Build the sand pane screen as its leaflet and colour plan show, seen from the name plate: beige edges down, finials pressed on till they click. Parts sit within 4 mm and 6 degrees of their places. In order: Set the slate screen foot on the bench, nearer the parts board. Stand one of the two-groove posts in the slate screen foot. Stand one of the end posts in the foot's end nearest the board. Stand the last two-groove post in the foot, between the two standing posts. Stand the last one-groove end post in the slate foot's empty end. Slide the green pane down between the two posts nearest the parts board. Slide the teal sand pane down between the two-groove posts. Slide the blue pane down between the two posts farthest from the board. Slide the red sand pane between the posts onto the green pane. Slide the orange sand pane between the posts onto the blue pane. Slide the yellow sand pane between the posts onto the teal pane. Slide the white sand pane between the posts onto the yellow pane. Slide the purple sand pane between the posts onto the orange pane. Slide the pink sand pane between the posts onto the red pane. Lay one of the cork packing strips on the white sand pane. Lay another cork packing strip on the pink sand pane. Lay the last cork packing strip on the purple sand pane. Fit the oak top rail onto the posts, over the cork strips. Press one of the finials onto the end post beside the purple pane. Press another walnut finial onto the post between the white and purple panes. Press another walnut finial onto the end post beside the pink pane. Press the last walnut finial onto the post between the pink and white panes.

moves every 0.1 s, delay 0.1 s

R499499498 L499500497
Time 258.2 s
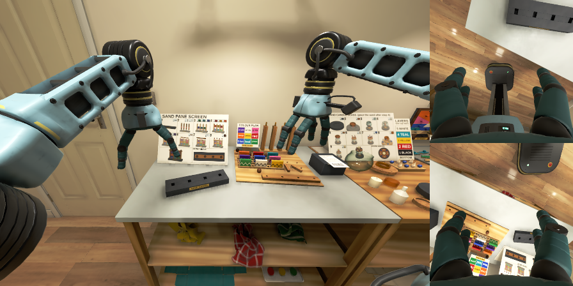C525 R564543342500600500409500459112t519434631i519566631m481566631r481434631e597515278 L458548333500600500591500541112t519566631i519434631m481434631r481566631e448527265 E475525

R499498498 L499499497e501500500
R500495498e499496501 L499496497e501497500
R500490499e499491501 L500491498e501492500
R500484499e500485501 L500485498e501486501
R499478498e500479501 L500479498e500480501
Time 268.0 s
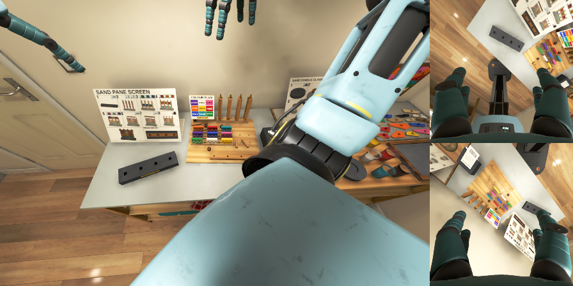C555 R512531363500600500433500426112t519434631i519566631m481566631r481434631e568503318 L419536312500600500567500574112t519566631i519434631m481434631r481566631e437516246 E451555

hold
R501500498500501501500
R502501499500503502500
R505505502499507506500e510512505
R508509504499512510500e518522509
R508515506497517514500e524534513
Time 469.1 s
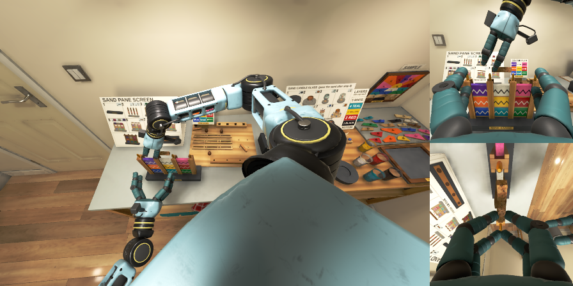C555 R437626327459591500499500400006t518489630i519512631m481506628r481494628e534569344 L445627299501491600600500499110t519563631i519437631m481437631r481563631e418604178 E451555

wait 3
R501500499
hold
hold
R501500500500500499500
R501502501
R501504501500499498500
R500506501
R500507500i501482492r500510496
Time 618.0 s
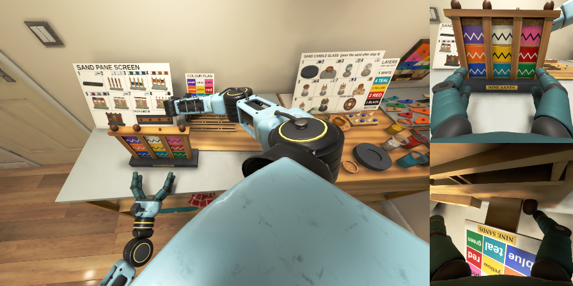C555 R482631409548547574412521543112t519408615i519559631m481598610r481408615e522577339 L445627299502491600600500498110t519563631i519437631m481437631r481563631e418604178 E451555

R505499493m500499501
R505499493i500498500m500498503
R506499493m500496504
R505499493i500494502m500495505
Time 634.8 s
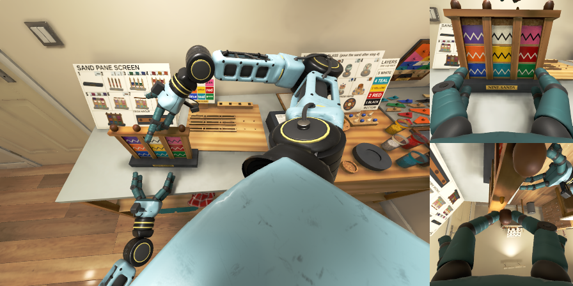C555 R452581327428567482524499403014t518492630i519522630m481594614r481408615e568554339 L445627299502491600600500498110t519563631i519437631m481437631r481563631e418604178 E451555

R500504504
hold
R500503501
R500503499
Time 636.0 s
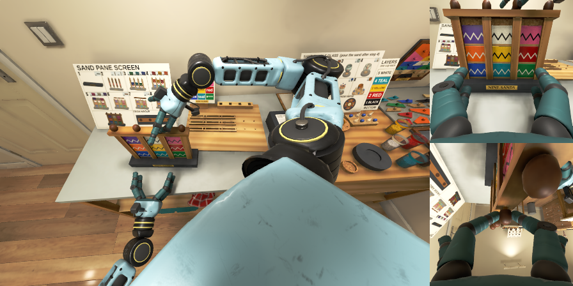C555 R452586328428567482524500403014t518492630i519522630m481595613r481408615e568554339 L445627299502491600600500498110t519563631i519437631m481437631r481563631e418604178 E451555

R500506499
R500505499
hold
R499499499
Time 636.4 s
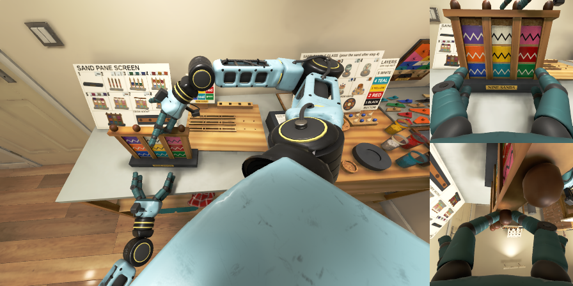C555 R452587329428567482524501403014t517492630i519522630m481595613r481408615e568555339 L445627299502491600600500498110t519563631i519437631m481437631r481563631e417604178 E451555

R499499499
hold
hold
Rt500505498
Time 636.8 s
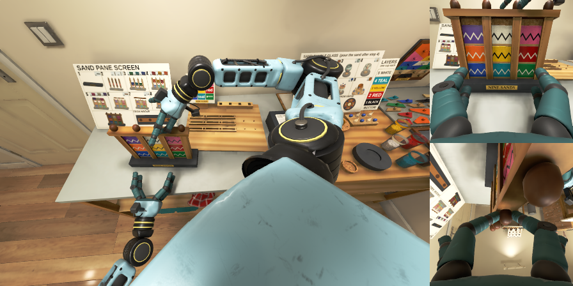C555 R452587328428567482524500403014t518492630i519522630m481595613r481408615e568555339 L445627299502491600600500498110t519563631i519437631m481437631r481563631e418604178 E451555

hold
Rt500503499i500491497
Rt500501500i500499500
Rt500499500i500502500
Rt500497500i500504500
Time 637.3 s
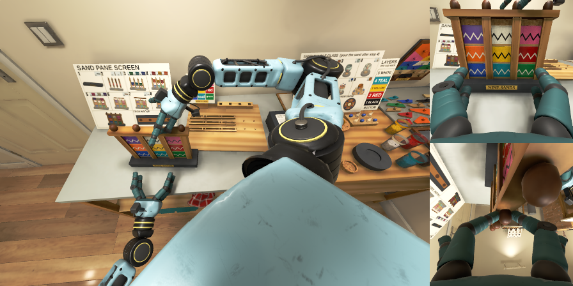C555 R452587328428567482524500403015t517491631i519522630m481595613r481408615e568555339 L445627299502491600600500499110t519563631i519437631m481437631r481563631e418604178 E451555

Rt500496500i500504500
hold
Rt501487500i500510500m500486510r500513509
Rt501477500m500475515r500523513
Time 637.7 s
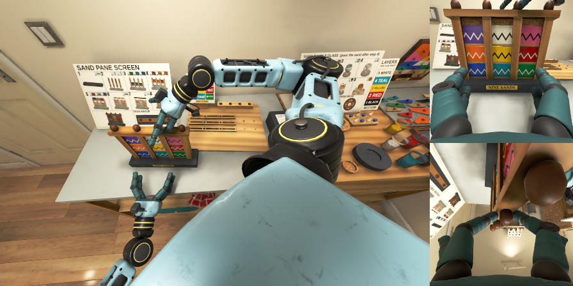C555 R452587328428567482524500403023t517487631i519526631m481595613r481408615e568555339 L445627299502491600600500499110t519563631i519437631m481437631r481563631e418604178 E451555

Rm500471515r500529513
Rm500473510r500526509
Rm500478505r500521504
Rm500482502r500517502
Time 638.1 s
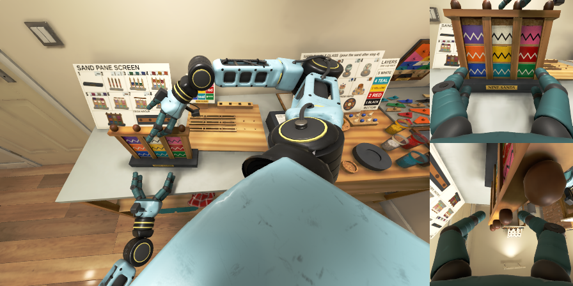C555 R452587328428567482524500403053t518466631i519535631m481567629r481434629e568555339 L445627299502491600600500498110t519563631i519437631m481437631r481563631e418604178 E451555

Rm500485501r500514501
Rm500487501r500513501
Rm500488500r500512500
Rm500489500r500511500
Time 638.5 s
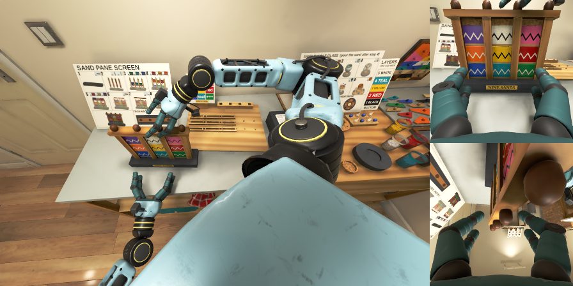C555 R452587328428567482524500403054t518465631i519535631m481548631r481452631e568555339 L445627299502491600600500499110t519563631i519437631m481437631r481563631e418604178 E451555

Rm500492500r500508500
hold
hold
hold
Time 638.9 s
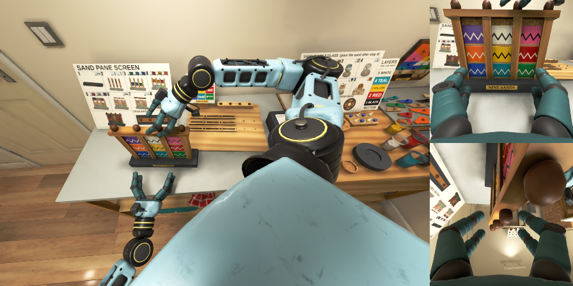C555 R452587328428567482524500403054t518465631i519535631m481537631r481463631e568555339 L445627299502491600600500499110t519563631i519437631m481437631r481563631e418604178 E451555

R500497498
R500491498
R500481498
R500468499
R501459499
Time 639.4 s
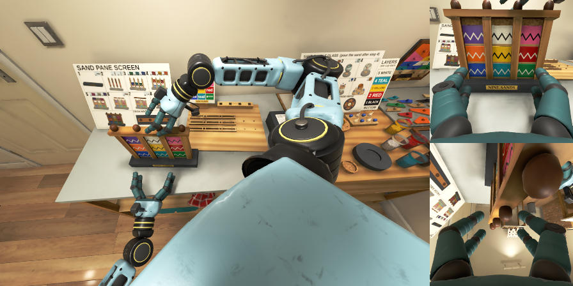C555 R452585328428567482524500403054t518465631i519535631m481537631r481464631e568554339 L445627299502491600600500499110t519563631i519437631m481437631r481563631e418604178 E451555

R501455499
R500458498
R500467498
R500478498
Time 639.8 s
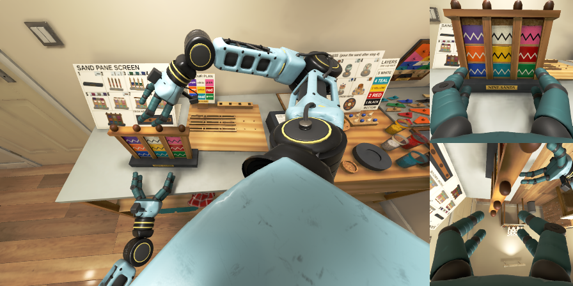C555 R452572328428567482524500403054t518465631i519535631m481537631r481464631e566553340 L445627299501491600600500499110t519563631i519437631m481437631r481563631e418604178 E451555

hold
hold
hold
hold
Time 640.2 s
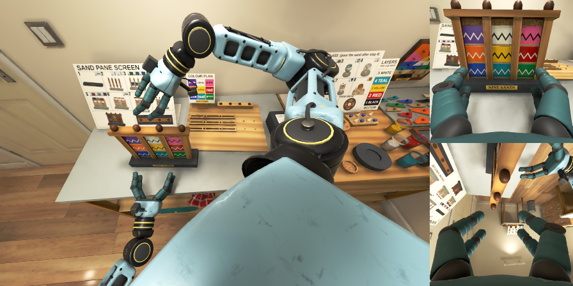C555 R452566328428567482524500403054t518465631i519535631m481537631r481464631e565552341 L445627299501491600600500499110t519563631i519437631m481437631r481563631e418604178 E451555

R500499499
hold
hold
hold
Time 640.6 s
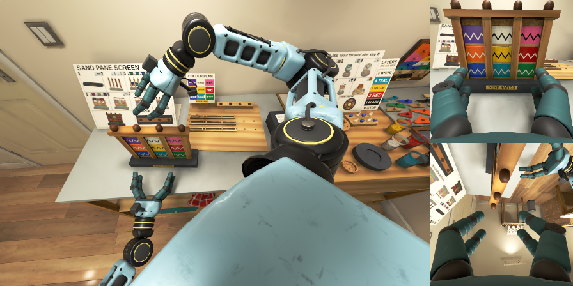C555 R452566328428567482524500403054t518465631i519535631m481537631r481464631e565552341 L445627299502491600600500499110t519563631i519437631m481437631r481563631e418604178 E451555

hold
hold
hold
hold
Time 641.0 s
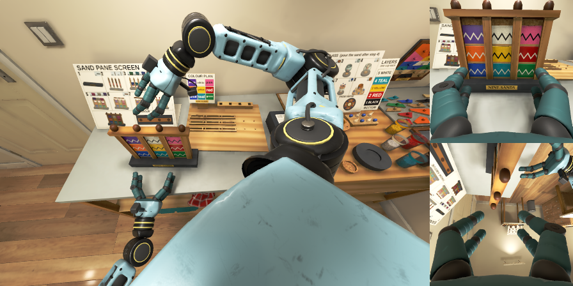C555 R452566328428567482524500403054t518465631i519535631m481537631r481464631e565552341 L445627299502491600600500499110t519563631i519437631m481437631r481563631e418604178 E451555

done
